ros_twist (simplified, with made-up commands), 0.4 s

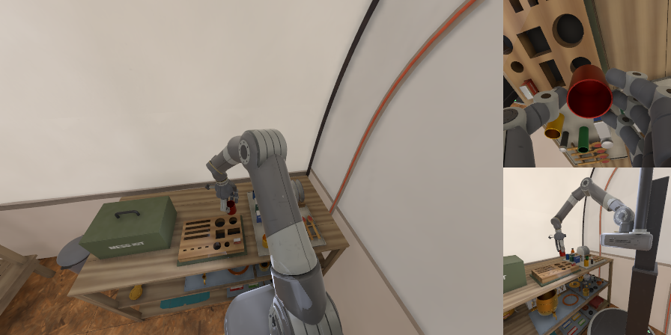R 623 95 190, -5 -10 -99, 89 -45 0, 54, tips 0 -36 175, 30 31 177, 0 40 178, -30 31 177. Base. Camera 22 134 959, 74 -21 -64, -27 -96 0

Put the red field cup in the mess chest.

twist: {linear: {x: -0.017, y: 0.175, z: -0.109}, angular: {x: -0.08, y: 0.02, z: 0.01}}
gripper: {position: 0.039}
thumb: {thumb_x: 0.000, thumb_y: 0.000, thumb_z: 0.000}
index: {index_x: 0.000, index_y: 0.000, index_z: 0.000}
middle: {middle_x: 0.000, middle_y: 0.000, middle_z: 0.000}
ring: {ring_x: 0.000, ring_y: 0.000, ring_z: 0.000}
cmd_vel: {linear: {x: 0.000, y: 0.000}, angular: {z: 0.000}}
